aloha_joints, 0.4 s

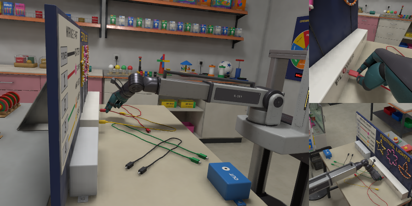R joints 4 95 226 -42 -68 110, 865 -170 50, 56 -6 -83, -10 -100 1, 0, tips 9 39 121, 17 57 121, 7 34 77, -8 28 65, -17 31 57. Torso joints 470. Base. Camera 994 972 363, -31 -92 -23, -95 30 7
[0.065, 1.650, 0.226, -0.732, -1.188, 1.927, 0.00, 0.009, 0.039, 0.121, 0.017, 0.057, 0.121, 0.007, 0.034, 0.077, -0.008, 0.028, 0.065, -0.017, 0.031, 0.057, 0.470, 0.000, 0.000, 0.000]

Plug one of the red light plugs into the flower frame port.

[0.057, 1.649, 0.240, -0.742, -1.218, 1.953, 0.00, 0.020, 0.078, 0.098, 0.024, 0.021, 0.101, 0.007, 0.033, 0.073, -0.008, 0.029, 0.063, -0.016, 0.031, 0.057, 0.470, 0.000, 0.000, 0.000]
